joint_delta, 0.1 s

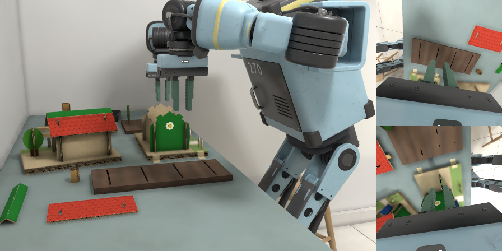R joints 110 43 -88 122 88 -90 -11, 409 -158 130, 0 1 -100, -100 1 0, 20. L joints 112 56 -79 113 93 -99 -33, 456 273 186, -1 0 -100, 100 1 -1, 20. Torso joints 431. Base. Camera 695 1144 361, -27 -93 -24, -96 28 1

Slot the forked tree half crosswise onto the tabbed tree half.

R504560514461513490401500 L500499500499500500501500 B500500500
